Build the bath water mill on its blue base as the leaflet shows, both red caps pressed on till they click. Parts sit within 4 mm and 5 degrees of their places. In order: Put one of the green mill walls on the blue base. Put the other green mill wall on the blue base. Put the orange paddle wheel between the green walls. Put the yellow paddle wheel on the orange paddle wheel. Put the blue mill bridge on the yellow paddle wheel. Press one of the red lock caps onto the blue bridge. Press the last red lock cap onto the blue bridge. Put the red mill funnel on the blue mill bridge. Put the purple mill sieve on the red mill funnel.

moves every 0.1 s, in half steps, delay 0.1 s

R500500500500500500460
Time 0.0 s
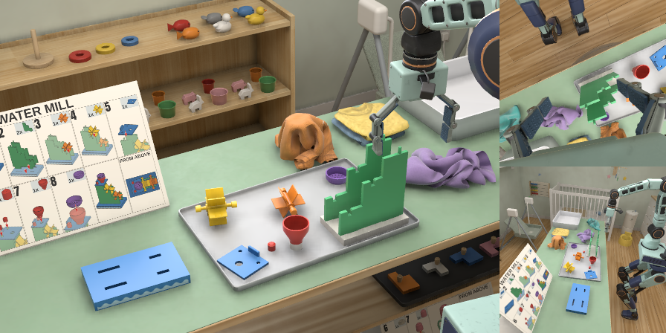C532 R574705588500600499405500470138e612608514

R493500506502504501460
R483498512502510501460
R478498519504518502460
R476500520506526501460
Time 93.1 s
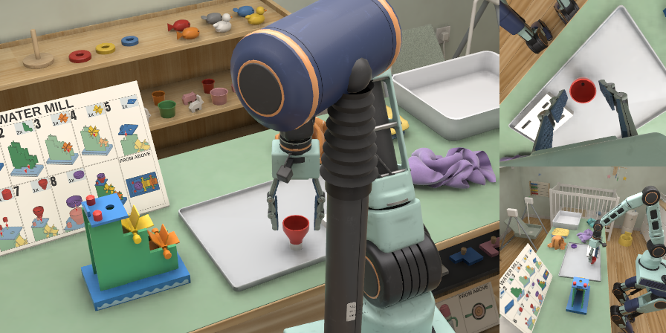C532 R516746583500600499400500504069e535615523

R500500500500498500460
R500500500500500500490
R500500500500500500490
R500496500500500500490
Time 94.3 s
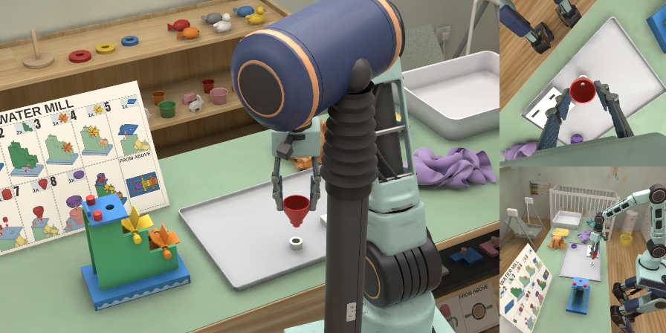C532 R516733583500600499400500504055e538612515

R482490496
R463480490
R442470482
R426466479500502500500
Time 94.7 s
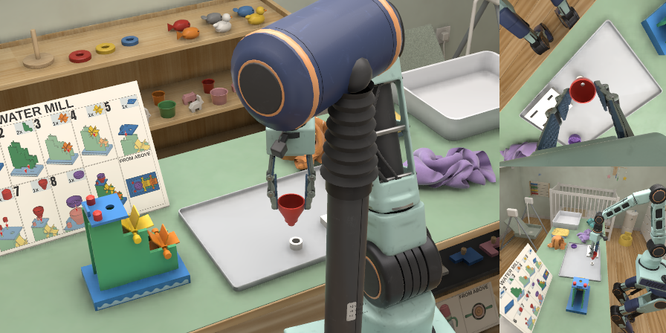C532 R510730582500600499400500504055e537611513

R414462476
R409462474500502500500
R407460473
R407460473499502502500
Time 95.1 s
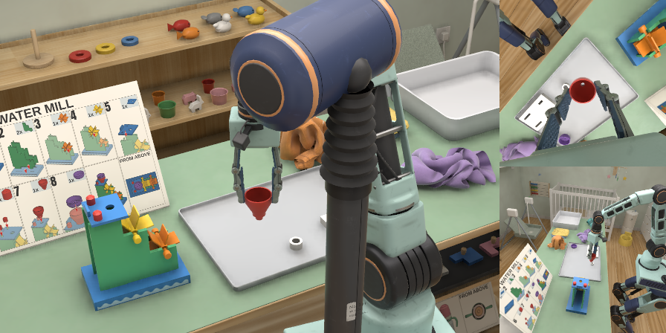C532 R491721577501600499400501506055e533611511

R407460473499502502500
R407460473500502500500
R407460473
R407460473499502502500
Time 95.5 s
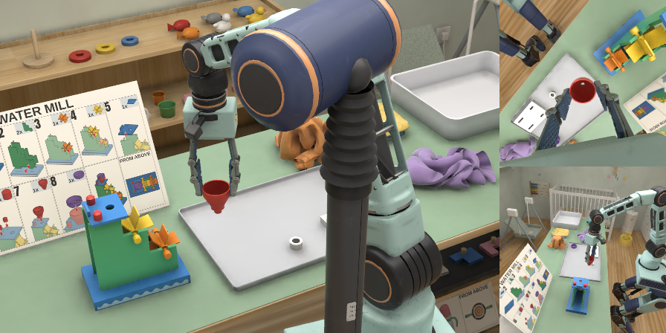C532 R473713571501600499400501507055e529613511

R407460473501504503500
R407460473
R407460473
R408460475499502502500
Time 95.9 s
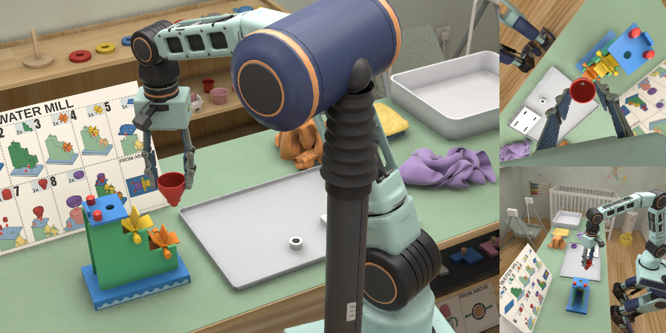C532 R449703565501600500400501509055e517617514

R412464475
R419470476
R432480480502502501500
R449492486
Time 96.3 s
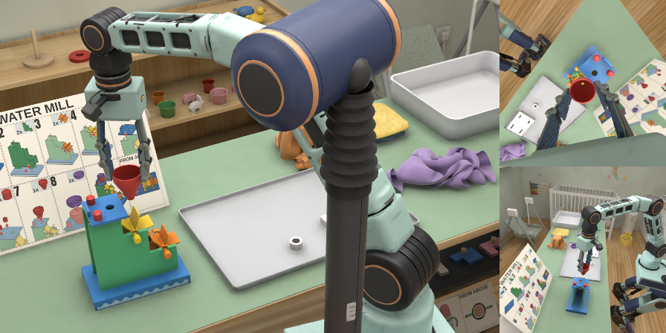C532 R431695559501600500400501510055e506624516

R468506492
R486518498499500502500
hold
R500504500
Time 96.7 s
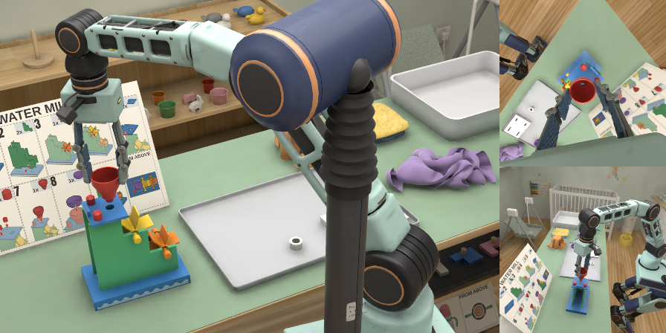C532 R425697558501600500401501511055e503626516

hold
hold
R500506500
R500510500498500499500
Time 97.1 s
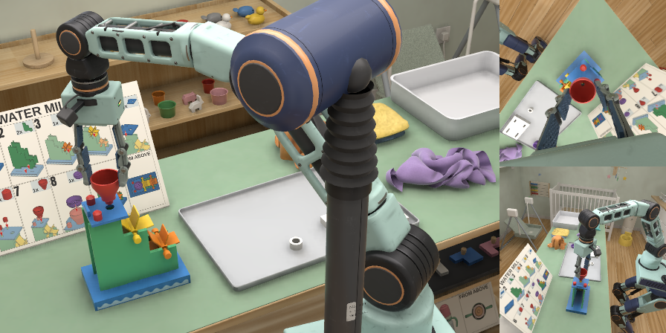C532 R425697558500600500401500511055e503626516

R499510502
R499508502
R500508500
R500510500
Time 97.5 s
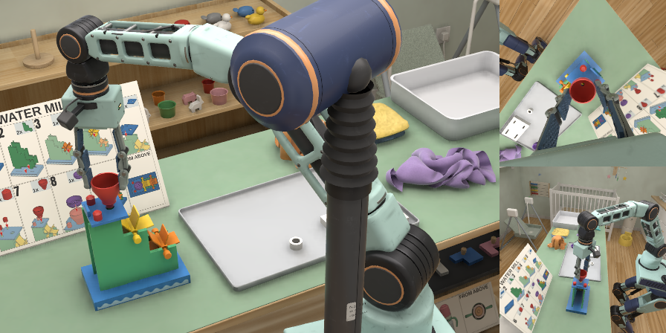C532 R425700558501600499401501511055e502627517

R500510500
R500510500
R500510500
R500510500
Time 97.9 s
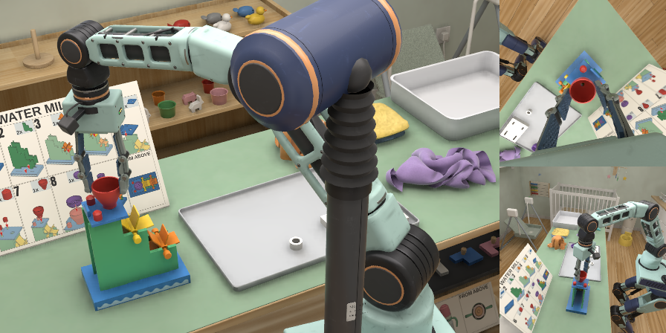C532 R425702558501600499401501511055e502627517

hold
hold
R500502500500500500520
hold
hold
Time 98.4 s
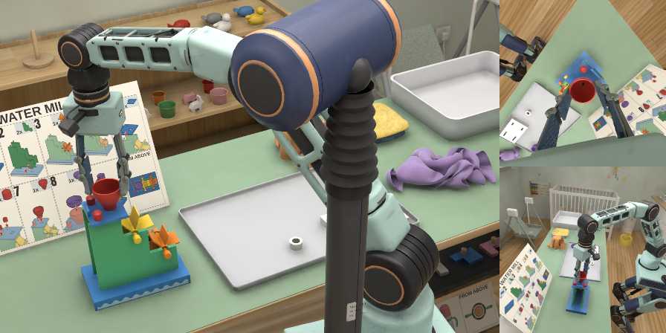C532 R425703558501600499401501511058e502627517

hold
hold
hold
R500496500
R500480500
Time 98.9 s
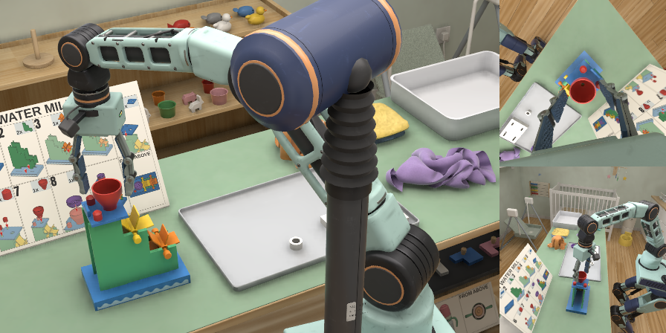C532 R425703558501600499401501511075e502627517

R502462501
R508450506
R518450513
R534466527
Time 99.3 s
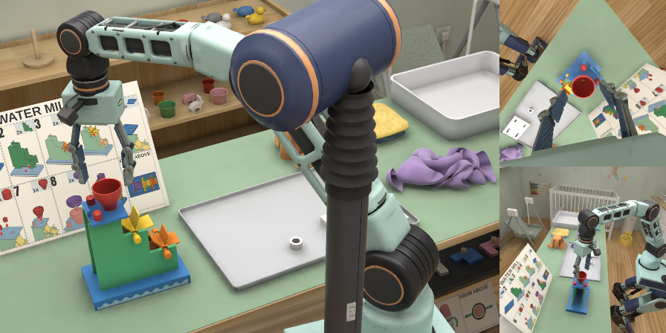C532 R426694559500600499401500510075e504626517

R551488539
R564508551500498500500
R573524557
R578532560
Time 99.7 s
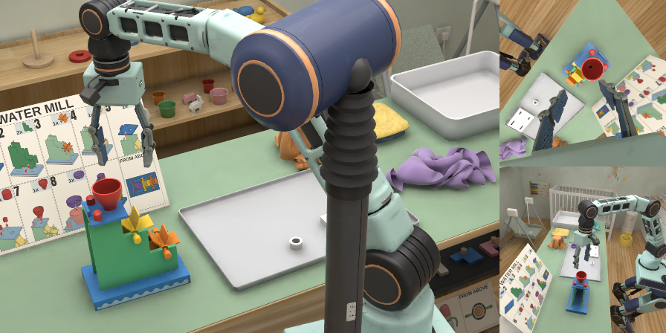C532 R436692566500600499401500510075e509623518

R577536557501498498497
R577536557
R580538561
R580538561
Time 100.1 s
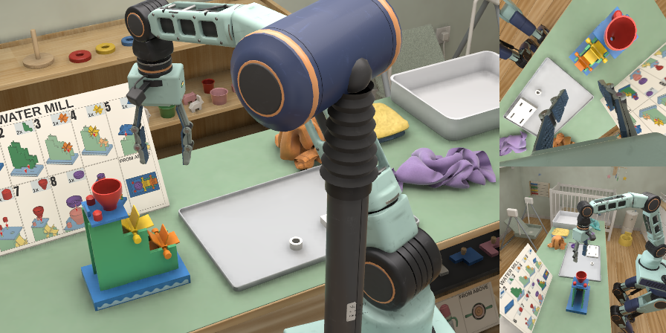C532 R453700579501600500400501509072e517620520

R576536559500498500500
R577536562
R579538563
R578538560
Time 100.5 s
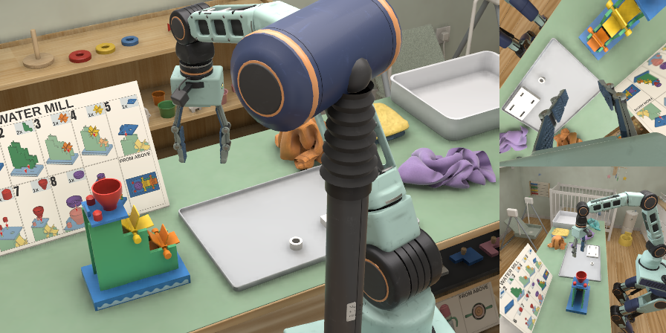C532 R471708593500600499400500508072e523619525

R577536557501498498500
R578536560
R578538560
R578538560502498501500
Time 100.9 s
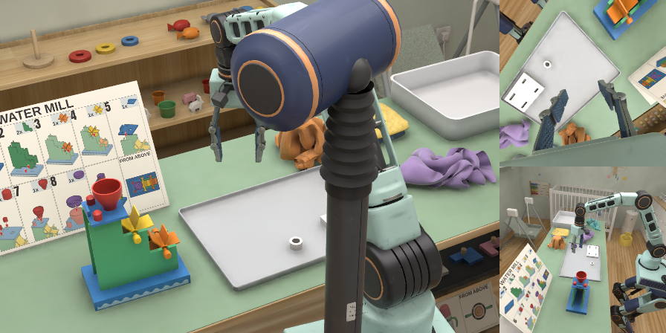C532 R488716606501600499400501507072e527622531

R576536559
R578536560
R580538561
R578538560501498498500
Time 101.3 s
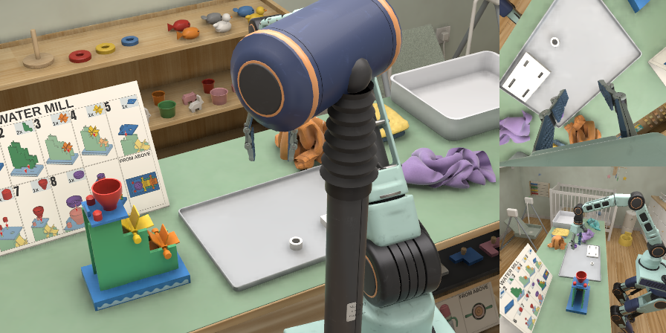C532 R508726621500600499400500506072e533628543

R577536562
R579538563
R578538560
R577538557502498501500
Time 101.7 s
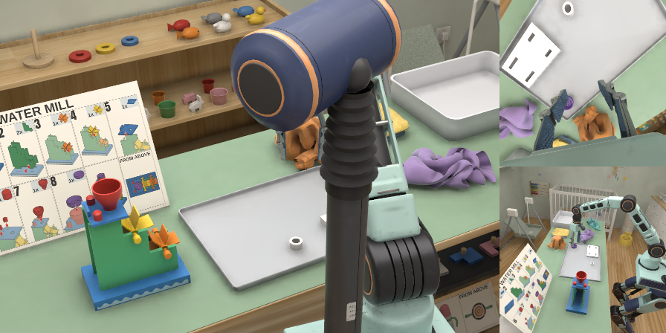C532 R523733632501600499400501505072e537634551

R572536555
R562534548
R549534538
R529530522
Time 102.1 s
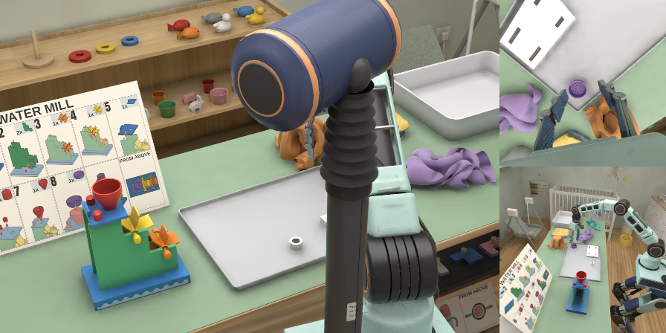C532 R540742645500600499400500504072e545647562

R517526512
R506514507
hold
hold
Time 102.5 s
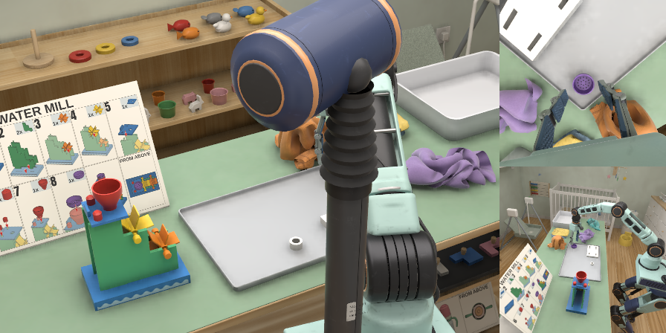C532 R543747648500600500400500504072e546650564

hold
R497522501
R497544501
R497548501
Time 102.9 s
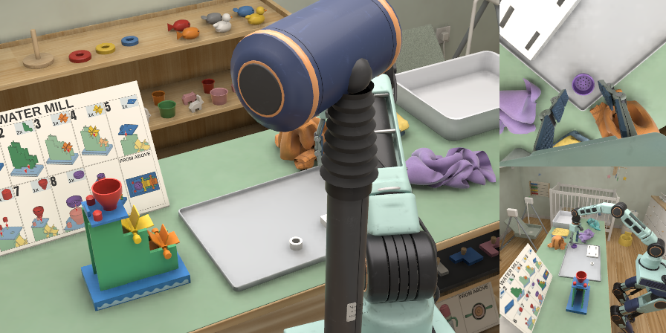C532 R543752648500600500400500504072e545651565

R499532502500498500500
R500516500
hold
R500500500
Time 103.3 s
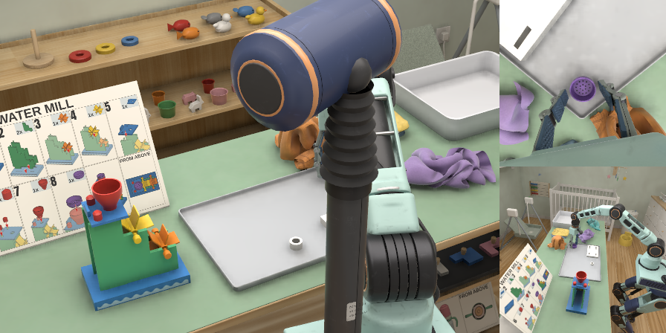C532 R543756648500600499400500503072e545654566

hold
R500500500500500500460
R500500500500500500460
R500500500500500500460
R500500500500500500460
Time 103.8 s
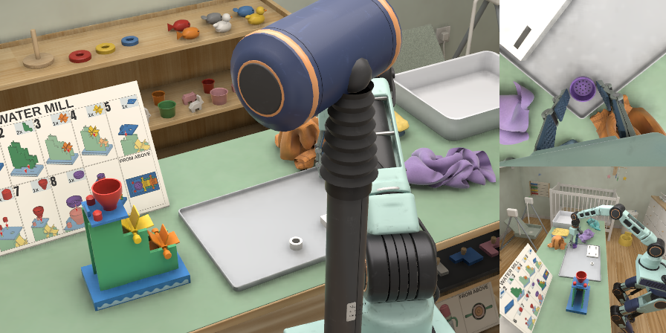C532 R543756648500600500400500503060e545654566

R500500500500500500460
R500500500500500500490
R500496500500500500490
R500482500500500500490
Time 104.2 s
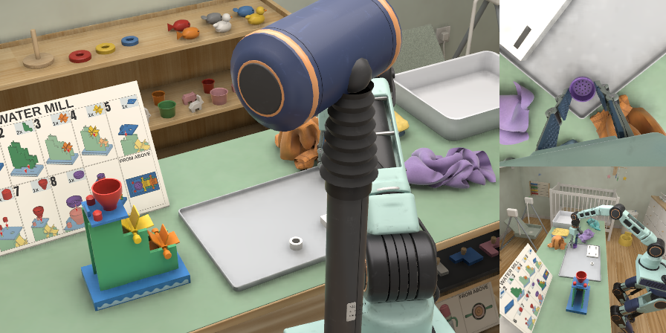C532 R543756648500600500400500503055e545654566

R500466500
R500454500
R500456500
R500472500
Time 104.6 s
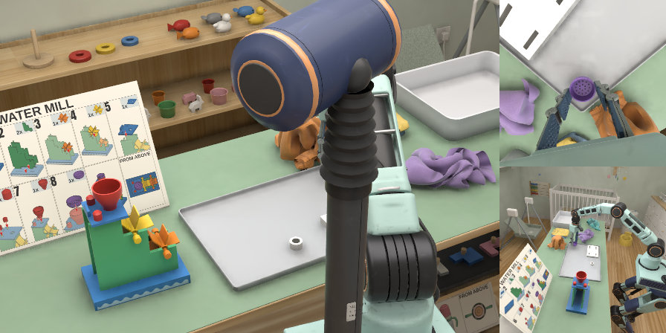C532 R543748648500600500400500503055e546651565

hold
hold
hold
R485490489
R469480477
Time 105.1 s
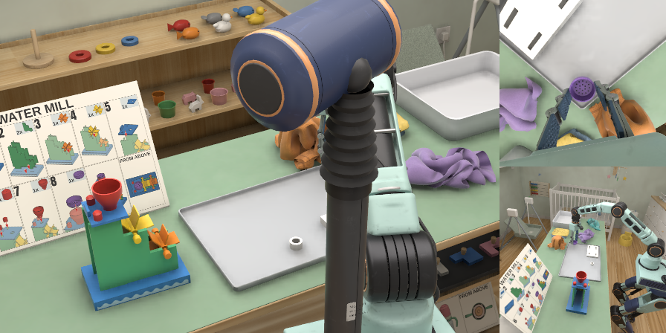C532 R543746648500600500400500503055e545649563

R449468461500498500500
R437464449
R426458442500496500500
R422458440
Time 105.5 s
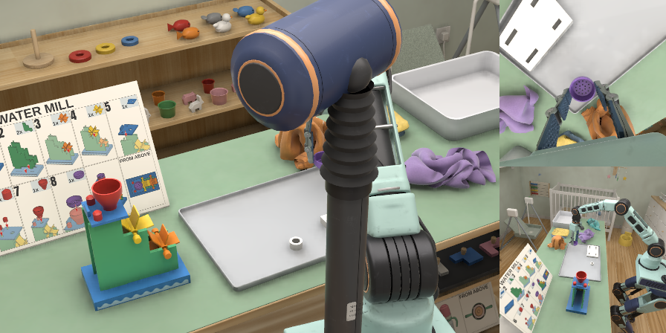C532 R533740640500600500400500503055e541641557

R422458440498496499500
R424458441497496501500
R422458440497496501500
R420458439
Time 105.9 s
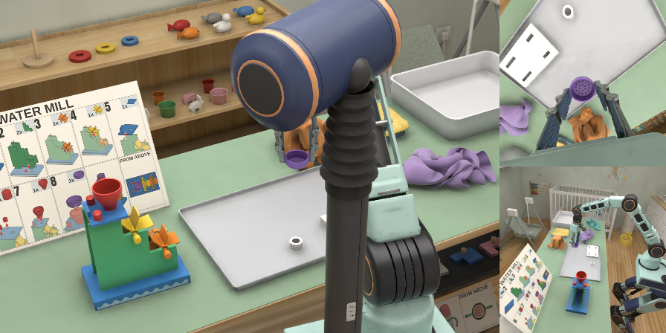C532 R514729626500600500400500499055e533628544

R420458439498496499500
R422458440500496500500
R423456438499496502500
R423456438497496501500
